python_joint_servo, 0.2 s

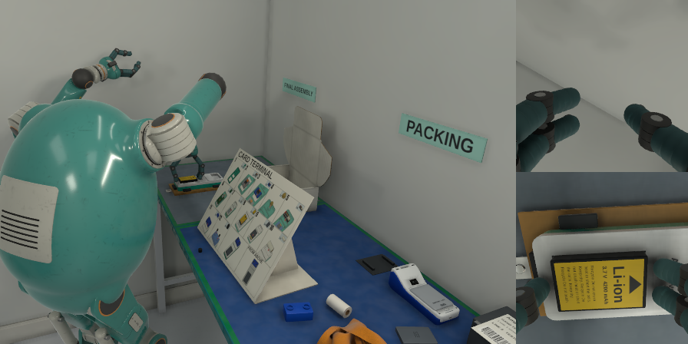R joints 125 22 -123 74 128 -54 102, 523 9 53, 1 -2 -100, 72 -70 2, 78, tips 0 -48 145, 12 46 146, -12 46 147. L joints 48 54 9 129 -154 54 72, 567 279 491, 95 -19 23, -7 61 79, 33, tips 0 26 146, 12 -24 147, -12 -25 147. Torso joints 449. Base. Camera -792 -803 659, 87 34 -35, 37 -93 4
right.servo_j([2.182, 0.384, -2.150, 1.288, 2.229, -0.939, 1.783])
right.gripper.move(0.078)
right.move_thumb(0.000, -0.048, 0.145)
right.move_index(0.012, 0.046, 0.146)
right.move_middle(-0.012, 0.046, 0.147)
left.servo_j([0.838, 0.947, 0.160, 2.252, -2.693, 0.946, 1.253])
left.gripper.move(0.033)
left.move_thumb(0.000, 0.026, 0.146)
left.move_index(0.012, -0.024, 0.147)
left.move_middle(-0.012, -0.025, 0.147)
torso.move(0.449)
base.move(0.000, 0.000, 0.000)

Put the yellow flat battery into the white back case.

right.servo_j([2.190, 0.391, -2.145, 1.293, 2.230, -0.946, 1.784])
right.gripper.move(0.079)
right.move_thumb(0.000, -0.049, 0.145)
right.move_middle(-0.012, 0.048, 0.147)
left.move_thumb(0.000, 0.025, 0.146)
left.move_middle(-0.012, -0.024, 0.147)
